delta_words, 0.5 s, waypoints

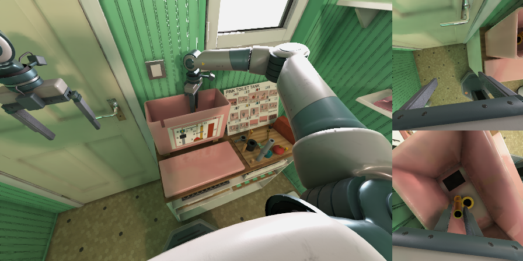R -11 476 594, 0 100 0, -35 0 -94, 34. L -416 334 299, 0 100 0, 94 0 34, 128. Base. Head -20 48. Camera 1469, 0 75 67, 100 0 0

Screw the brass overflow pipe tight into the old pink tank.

R right 0 ccw 52 L right 0 B500500500
